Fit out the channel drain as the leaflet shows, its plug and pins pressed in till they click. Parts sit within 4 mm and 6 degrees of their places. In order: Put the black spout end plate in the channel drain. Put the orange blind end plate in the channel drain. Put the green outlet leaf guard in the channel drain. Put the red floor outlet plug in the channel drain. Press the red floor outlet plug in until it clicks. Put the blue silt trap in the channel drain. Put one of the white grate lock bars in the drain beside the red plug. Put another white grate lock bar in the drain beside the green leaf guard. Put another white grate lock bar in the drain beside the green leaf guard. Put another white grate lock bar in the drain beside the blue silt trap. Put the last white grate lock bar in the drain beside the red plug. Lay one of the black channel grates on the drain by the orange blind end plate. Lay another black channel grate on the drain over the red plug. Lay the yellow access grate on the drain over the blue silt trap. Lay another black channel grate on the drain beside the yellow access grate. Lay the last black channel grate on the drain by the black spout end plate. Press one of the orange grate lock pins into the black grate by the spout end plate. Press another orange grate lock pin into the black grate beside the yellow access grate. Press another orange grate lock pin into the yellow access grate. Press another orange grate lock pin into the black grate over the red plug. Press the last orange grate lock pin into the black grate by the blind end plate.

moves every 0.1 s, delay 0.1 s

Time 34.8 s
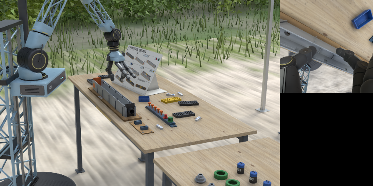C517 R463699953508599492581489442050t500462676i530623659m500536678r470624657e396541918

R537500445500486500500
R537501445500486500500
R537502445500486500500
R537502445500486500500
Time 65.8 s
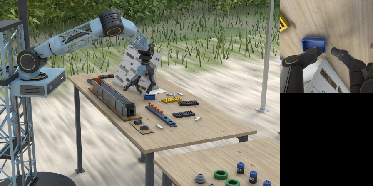C517 R503720959496600500400496497021t500477676i530625656m500521678r470622659e459597867

hold
R500505499t500503500m500497500r500502498
R500510499t500504499i500499501m500494498
R500513500t500514495i500495505m500478491r500499500
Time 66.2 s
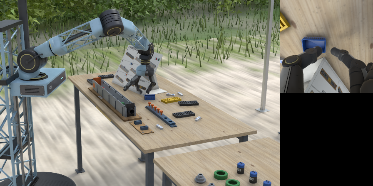C517 R503721959497600500400497497020t500478676i530625656m500521678r470622659e459597867

R500511500t500501500i500500501m500499500r500503497
R499509500t500507498i500498502m500492498r500503498
R500507499t500495503i500502498m500510505r500503497
Rt500496502r500505496
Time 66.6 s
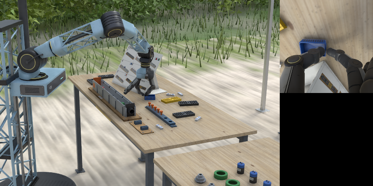C517 R503726959496600500400496497004t500484674i530623658m500511675r470620661e460600868

R500501500
Ri500503497m500503501
hold
hold
